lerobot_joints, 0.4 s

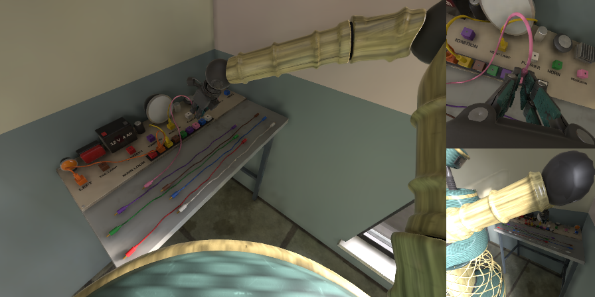R joints 117 23 63 107 -89 -40 34, 750 127 114, 34 42 -84, 79 -62 1, 11. Torso joints 569. Base. Camera 130 2 566, 68 2 -74, 3 -100 0
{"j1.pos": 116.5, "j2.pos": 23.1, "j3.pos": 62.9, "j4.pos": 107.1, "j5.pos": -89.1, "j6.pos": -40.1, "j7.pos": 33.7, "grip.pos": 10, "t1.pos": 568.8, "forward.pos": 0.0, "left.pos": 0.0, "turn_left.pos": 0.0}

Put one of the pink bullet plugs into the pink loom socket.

{"j1.pos": 115.9, "j2.pos": 23.1, "j3.pos": 61.9, "j4.pos": 108.0, "j5.pos": -94.0, "j6.pos": -37.7, "j7.pos": 39.1, "grip.pos": 0, "t1.pos": 569.1, "forward.pos": 0.0, "left.pos": 0.0, "turn_left.pos": 0.0}
